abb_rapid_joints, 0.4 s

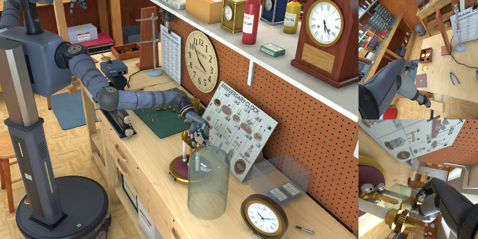R joints 105 123 -114 86 18 -79 30, 44 -849 174, -78 -27 -56, 33 -94 0, 8, tips 15 30 125, 16 62 125, 6 45 63, -10 43 56, -22 42 51. L joints 109 42 -71 101 78 -99 56, 542 175 456, 0 0 -100, -100 0 0, 96, tips 15 12 123, 21 -106 124, 4 -106 125, -13 -107 122, -28 -104 102. Torso joints 712. Base. Camera -1115 -1381 1111, 74 40 -54, 48 -88 0
T_ROB_R: MoveAbsJ [104.9,123.1,-113.8,86.2,17.9,-79.3,30.2], vmax, fine, tool0;
T_ROB_R: g_MoveTo 7.9;
T_ROB_R: Set_thumb [15.0,30.1,124.6];
T_ROB_R: Set_index [15.6,61.5,124.7];
T_ROB_R: Set_middle [6.4,44.5,62.9];
T_ROB_R: Set_ring [-9.9,43.1,56.1];
T_ROB_R: Set_little [-21.9,41.7,50.7];
T_ROB_L: MoveAbsJ [109.3,42.3,-71.3,100.9,78.4,-98.7,55.6], vmax, fine, tool0;
T_ROB_L: g_MoveTo 96.0;
T_ROB_L: Set_thumb [15.1,12.0,123.1];
T_ROB_L: Set_index [21.1,-105.6,124.2];
T_ROB_L: Set_middle [4.0,-106.2,125.3];
T_ROB_L: Set_ring [-12.5,-106.9,121.5];
T_ROB_L: Set_little [-28.1,-104.4,102.2];
Set_torso [711.6];
Set_base [0.0,0.0,0.0];

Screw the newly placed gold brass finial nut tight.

T_ROB_R: MoveAbsJ [104.9,123.1,-113.7,86.0,17.9,-79.3,30.2], vmax, fine, tool0;
T_ROB_R: g_MoveTo 0.0;
T_ROB_R: Set_thumb [19.1,65.1,108.8];
T_ROB_R: Set_index [21.4,32.2,111.0];
T_ROB_R: Set_middle [6.4,44.6,62.9];
T_ROB_R: Set_ring [-10.0,43.3,56.0];
T_ROB_R: Set_little [-21.5,41.7,50.6];
T_ROB_L: MoveAbsJ [109.4,42.3,-71.3,101.2,78.4,-98.9,55.9], vmax, fine, tool0;
